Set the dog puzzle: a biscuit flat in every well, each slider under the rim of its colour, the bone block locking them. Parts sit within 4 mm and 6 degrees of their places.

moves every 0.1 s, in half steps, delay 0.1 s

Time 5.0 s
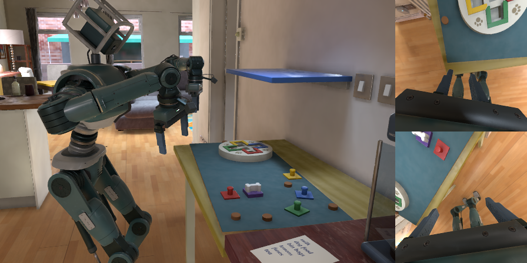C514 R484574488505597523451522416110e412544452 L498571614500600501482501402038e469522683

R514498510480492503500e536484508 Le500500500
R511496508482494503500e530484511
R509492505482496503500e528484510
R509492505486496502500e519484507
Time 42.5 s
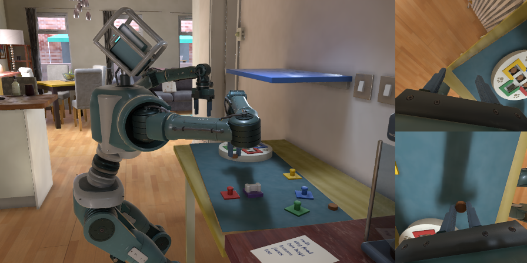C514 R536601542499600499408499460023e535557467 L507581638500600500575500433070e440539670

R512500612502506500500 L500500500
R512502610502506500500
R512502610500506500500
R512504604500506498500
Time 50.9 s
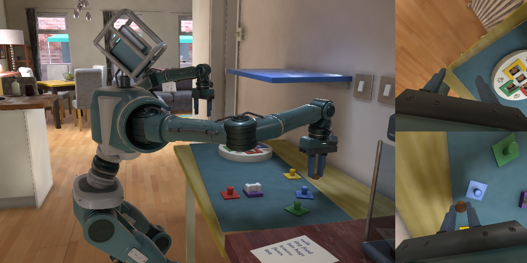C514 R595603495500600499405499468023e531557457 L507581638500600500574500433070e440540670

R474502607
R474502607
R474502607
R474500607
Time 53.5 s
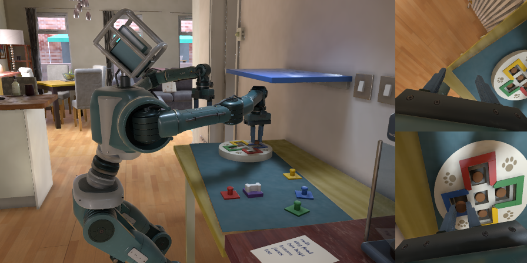C514 R566604596499600500405499468023e531556530 L507581638500600500574500433070e440540670

R498520500
R498528500
R500524500
R500518500
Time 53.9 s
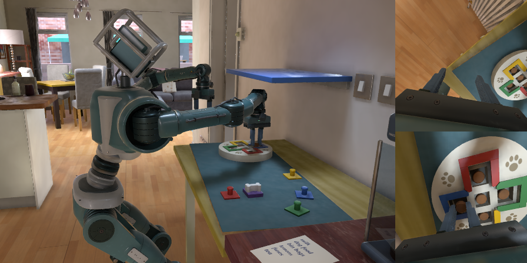C514 R565608596499600500405499468023e531557529 L507581638500600500574500433070e440540670

R500512500500500500510
R500506500500500498507
hold
hold
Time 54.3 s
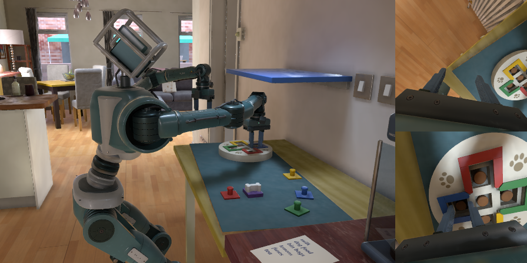C514 R565610596500600499405499468032e532559529 L507581638500600500574500433070e440540670

R500496500
R500484500
R500472496
R507468474
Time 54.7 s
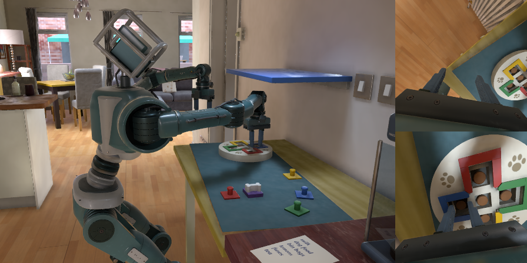C514 R566608596500600499405500468030e532558529 L507581638500600500574500433070e440540670

R516472447500502502508
R527484419500506502500
R530494405500506500500
R532502399500506500500
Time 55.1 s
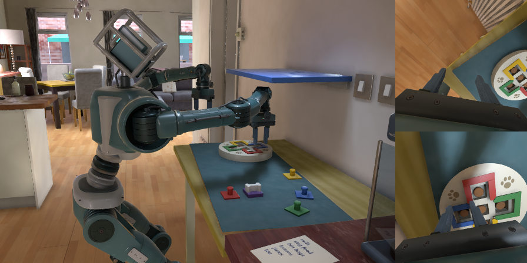C514 R569603584500600500405500470038e536556519 L507581638500600500574500433070e440540670

R530502399500506500500
R530502399500506502500
R530500397500506502500
R532498397500506500500
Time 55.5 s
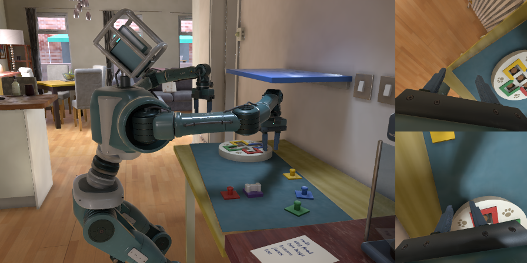C514 R576604563500600500403500474038e540557499 L507581638500600500574500433070e440540670

R532496399500506500500
R530492399
R530490401498504500500
R528492409498506500500
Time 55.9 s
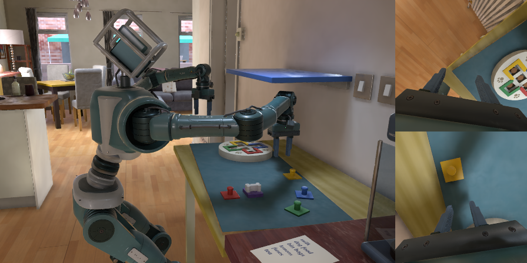C514 R582602542500600500403500477038e539557482 L507581638500600500574500433070e440540670

R525496419
R518500441500504500500
R511502464
R505504482
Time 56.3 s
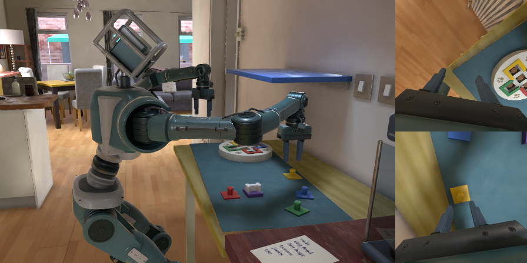C514 R587602527500600500402500481038e537557472 L507581638500600500574500433070e440540670

R504504490
hold
hold
R500500500
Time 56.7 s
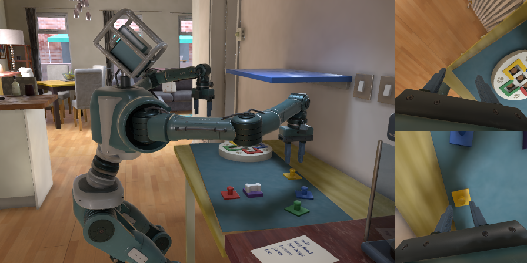C514 R588602525500600500402500481038e536558470 L507581638500600500574500433070e440540670

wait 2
R498510500
R496522500e500504496
R498538498e500508496
R498542500
R500536500
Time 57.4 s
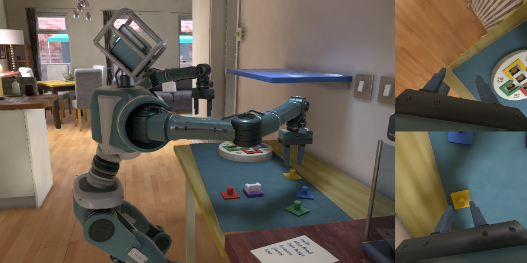C514 R587606525500600500402500481038e536559470 L507581638500600500574500433070e440540670

R500524500
R500516500
R500510500
hold
